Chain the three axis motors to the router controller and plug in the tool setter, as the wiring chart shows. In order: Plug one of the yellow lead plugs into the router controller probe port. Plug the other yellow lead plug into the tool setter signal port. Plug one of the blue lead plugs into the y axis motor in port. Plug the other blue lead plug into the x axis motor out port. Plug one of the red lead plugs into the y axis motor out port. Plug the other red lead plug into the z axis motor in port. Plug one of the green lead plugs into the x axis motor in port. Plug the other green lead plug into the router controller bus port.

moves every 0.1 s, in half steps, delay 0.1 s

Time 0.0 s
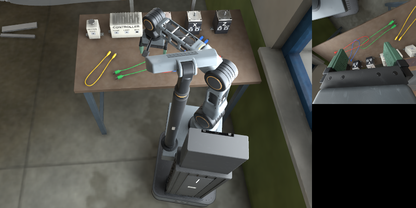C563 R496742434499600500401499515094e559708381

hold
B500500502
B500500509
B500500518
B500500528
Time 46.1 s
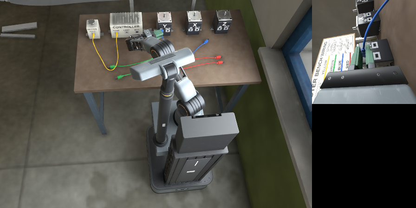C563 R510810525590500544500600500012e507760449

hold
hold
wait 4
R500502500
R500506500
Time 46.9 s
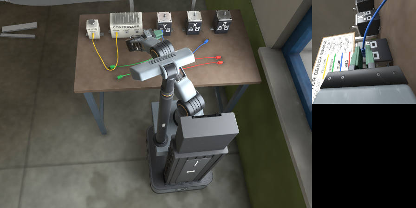C563 R510810525589500545500600500012e507760449

R500510500
R502510499
R503510501
R501510502
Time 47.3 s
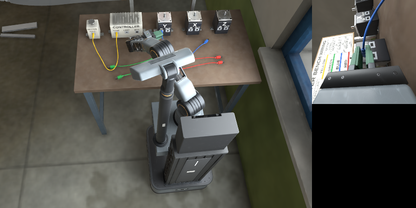C563 R510812525589500545500600500012e507761450

R501510502
R500508500
R501508502
R501510502
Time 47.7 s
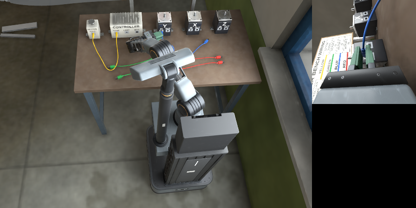C563 R510814526589500545500600500012e506762450

R501510502
R501510502
R501510502
R502510504
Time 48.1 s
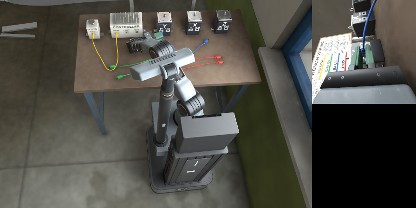C563 R510816526589500545500600500012e506764451

R501508506
R500504509
R499500512
R499500512
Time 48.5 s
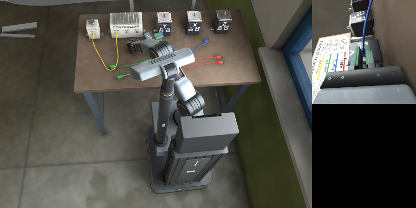C563 R511818528589500545500600500012e506765453

R499500512
R500500513
R499500516
R500500513500498500500
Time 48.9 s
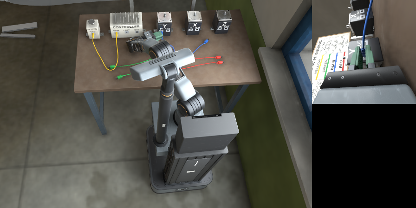C563 R510818529590500544500600500012e505767454

R500500518
R499500521
R499500519
hold
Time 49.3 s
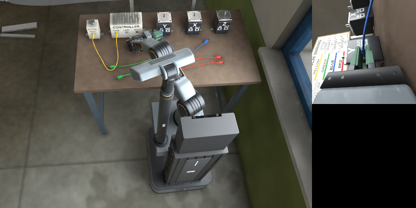C563 R510818531590500544500600500012e505768454

R500500513
R500500509
R500500504
hold
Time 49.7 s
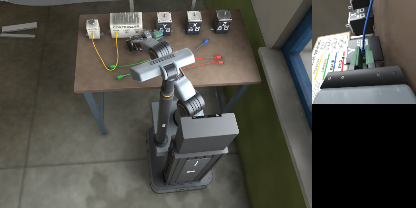C563 R510818531590500544500600500012e505768454

hold
R501500502
R502500499500498500510
R501500497500498500509
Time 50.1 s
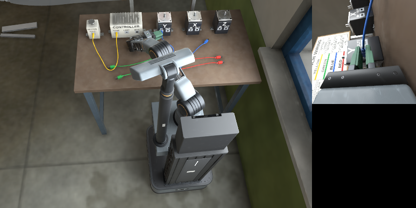C563 R510818531589500545500600500012e506767454

hold
hold
hold
hold
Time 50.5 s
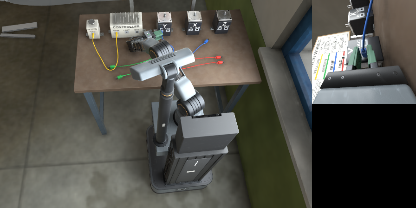C563 R510818530589500546500600500021e506767454

R497500499
R488498495
R477492487498502501500
R471470475499504507500
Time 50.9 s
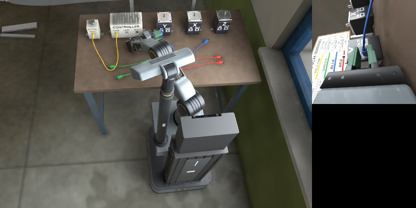C563 R509817530589500545500600500021e505767453

R474446464499508516500
R499432455500516530500
R535436455500524543513
R575458463504528555500
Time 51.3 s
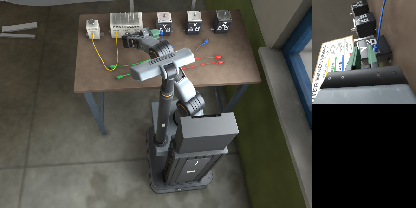C563 R508805520591519536479598501021e509755445

R602484474506532560500
R612498482508532559500
R613502484513532559500
R613506488516532557500
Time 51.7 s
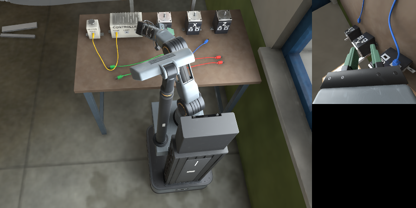C563 R531803516581556519442579516034e526741438

R612510498518530556500
R609512506521530554500
R608514512525530552500
R608518521526530550500
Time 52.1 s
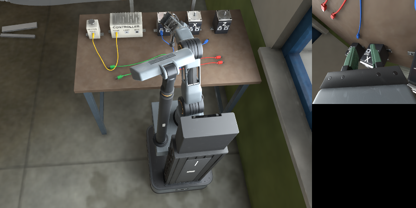C563 R554806516556581515422546542034e540735432

R606522526528528549500
R602528526529528543500
R591532523528526537500
R565540516522518525500
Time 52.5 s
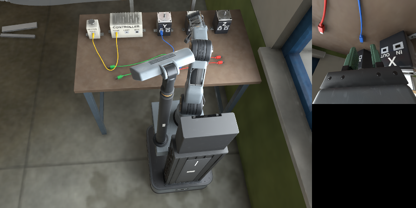C563 R576811522531592524424509564034e550735432

R540542508514510513500
R518532504
R506516503501500502500
hold
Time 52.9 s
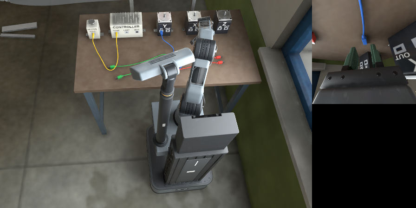C563 R581818523527592528427500568034e553736434

R500502500
hold
hold
hold
R498508501500500500491
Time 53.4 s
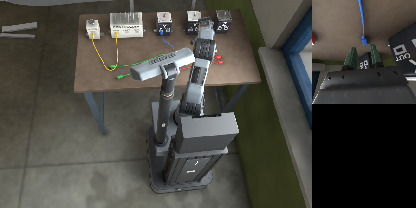C563 R582818523527592528427501568034e553736434

R499518503
R499528503500498500500
R501532502
R500532500
